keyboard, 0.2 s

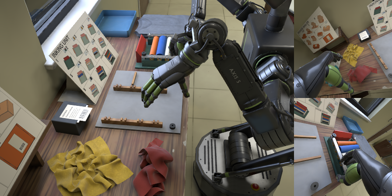R 115 721 1092, -1 100 0, -56 0 83, 41, tips 15 18 124, 24 75 125, 6 75 125, -10 40 66, -21 39 60. L 32 500 553, -1 100 0, 99 1 10, 96, tips 15 12 123, 21 -106 124, 4 -106 125, -13 -107 122, -28 -104 102. Base. Camera 829, -3 67 74, 100 5 0

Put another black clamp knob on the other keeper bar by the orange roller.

R> a23 s31 q8
